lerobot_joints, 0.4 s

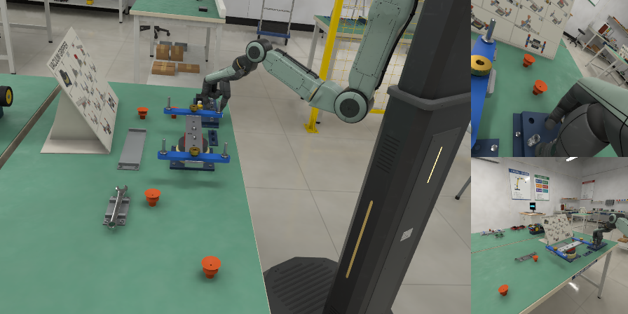R joints -26 -2 112 2 -71 -2, 511 236 869, 4 3 -100, 88 46 4, 13, tips 20 33 149, 21 78 150, 8 52 90, -13 48 79. Torso joints 703. Base. Camera -626 1004 1432, 69 -54 -48, -56 -82 11
{"j1.pos": -25.7, "j2.pos": -1.7, "j3.pos": 112.0, "j4.pos": 1.7, "j5.pos": -70.8, "j6.pos": -1.9, "grip.pos": 11, "thumb_x.pos": 19.5, "thumb_y.pos": 33.3, "thumb_z.pos": 148.9, "index_x.pos": 20.7, "index_y.pos": 78.2, "index_z.pos": 150.3, "middle_x.pos": 7.9, "middle_y.pos": 52.2, "middle_z.pos": 89.7, "ring_x.pos": -13.4, "ring_y.pos": 48.4, "ring_z.pos": 79.3, "t1.pos": 703.1, "forward.pos": 0.0, "left.pos": 0.0, "turn_left.pos": 0.0}

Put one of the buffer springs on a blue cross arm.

{"j1.pos": -26.7, "j2.pos": -2.6, "j3.pos": 108.6, "j4.pos": 1.1, "j5.pos": -66.5, "j6.pos": -0.9, "grip.pos": 11, "thumb_x.pos": 19.6, "thumb_y.pos": 33.0, "thumb_z.pos": 148.9, "index_x.pos": 20.5, "index_y.pos": 78.7, "index_z.pos": 150.4, "middle_x.pos": 7.8, "middle_y.pos": 52.0, "middle_z.pos": 89.7, "ring_x.pos": -13.4, "ring_y.pos": 48.4, "ring_z.pos": 79.4, "t1.pos": 703.2, "forward.pos": -0.1, "left.pos": 0.0, "turn_left.pos": 0.0}
